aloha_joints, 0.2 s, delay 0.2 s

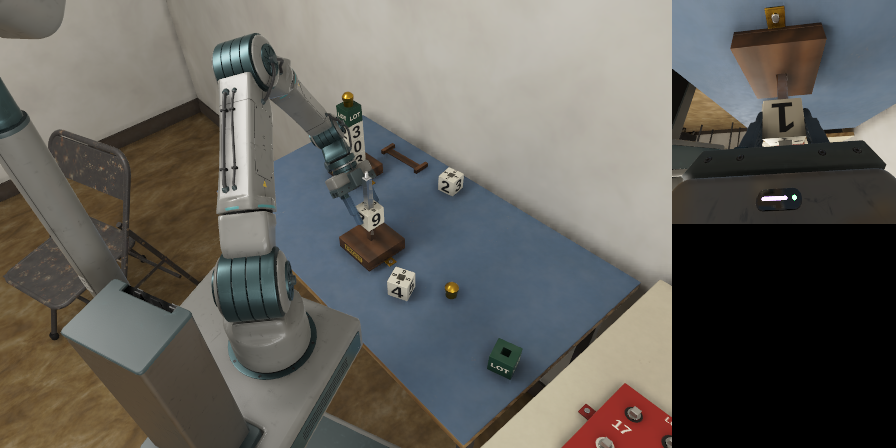R joints -31 49 -19 103 -17 57 142, 491 16 114, -26 -57 -78, 91 -42 0, 49. Torso joints 572. Base. Camera -317 -431 985, 60 40 -69, 47 -88 -10
[-0.538, 0.854, -0.339, 1.802, -0.305, 0.992, 2.485, 0.45, 0.572, 0.000, 0.000, 0.000]

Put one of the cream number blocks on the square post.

[-0.517, 0.976, -0.309, 1.768, -0.307, 0.915, 2.530, 0.66, 0.572, 0.000, 0.000, 0.000]
